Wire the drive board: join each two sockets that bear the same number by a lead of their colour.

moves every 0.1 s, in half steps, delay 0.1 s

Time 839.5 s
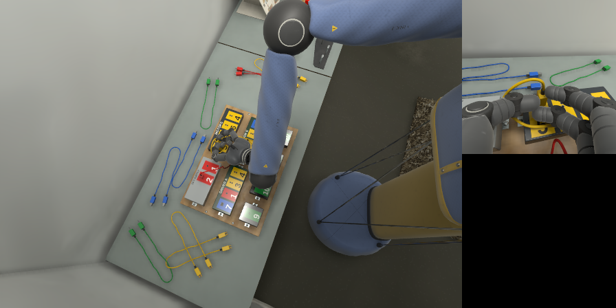C571 R474764352434556551558494581000t500490659i515517664m485501657e530624367

R499508496500508502500
R501512494500510502500
R503510493502510502500
R501504496
R501500496
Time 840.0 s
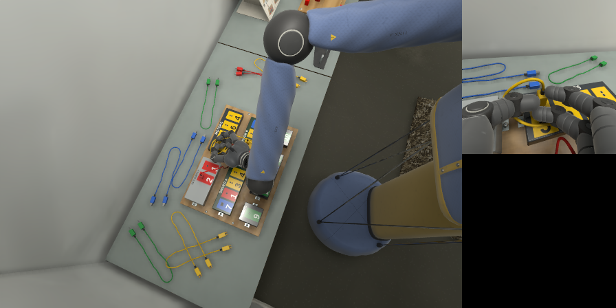C571 R474766351437554555563494577000t500490659i515517664m485501657e530628364

hold
hold
R504500499
R504502499502502502500
hold
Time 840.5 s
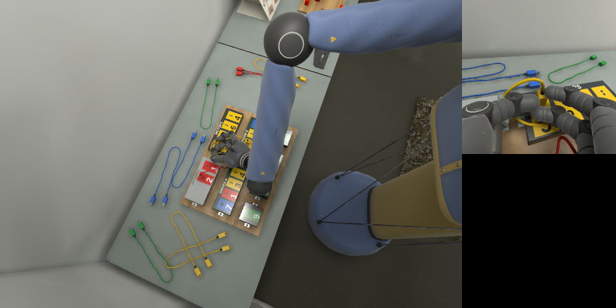C571 R474767352437554556563494577000t500490659i515517664m485501657e530629364

R502502498500500502500
hold
R500500500
R500500500
hold
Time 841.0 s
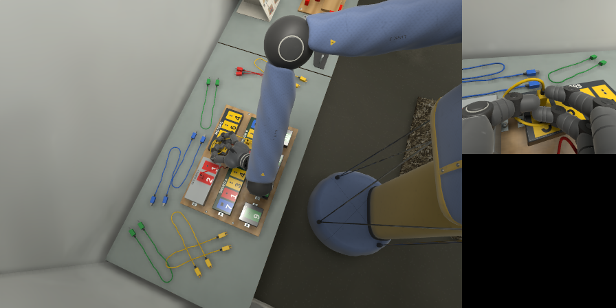C571 R474768352437553556564495577000t500490659i515517664m485501657e530631363

Rt500510493i500483491m500498499
Rt500512492i500482490m500497498
R502500500t500514490i500480489m500495497
Rt500516489i500479488m500494496
Rt500518487i500477486m500492495
R502500498t500519487i500476486
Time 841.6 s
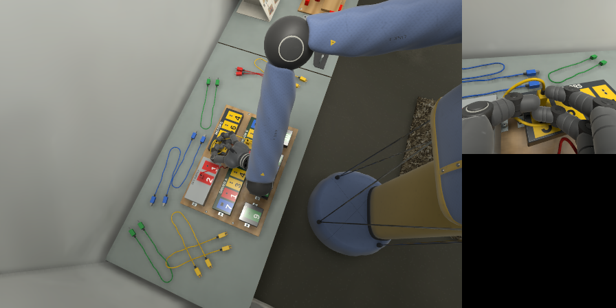C571 R474768352437553556564495577000t500490659i515517664m485501657e530631363

R504502497
R504504497m500492495
hold
R502502500
hold
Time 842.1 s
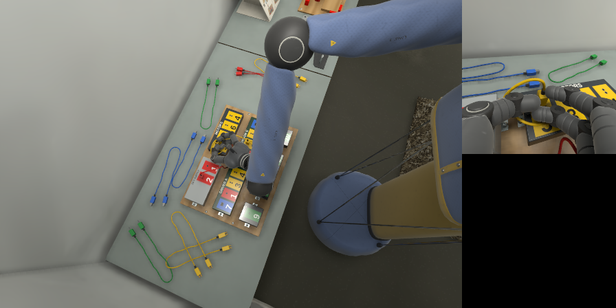C571 R474768352437553556564495577000t500491659i515518664m485500657e531632363

hold
hold
hold
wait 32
R502502500
R502504500
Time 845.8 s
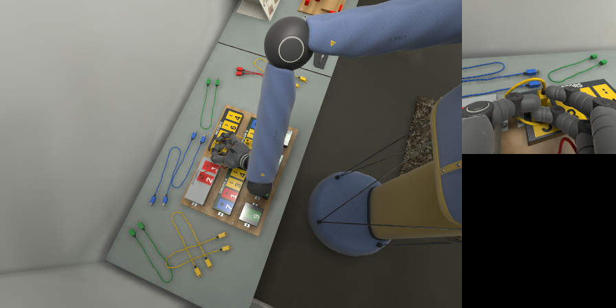C571 R474768352437553556564495577000t500491659i515518664m485500657e531632363

R502506498
hold
hold
hold
R504502499
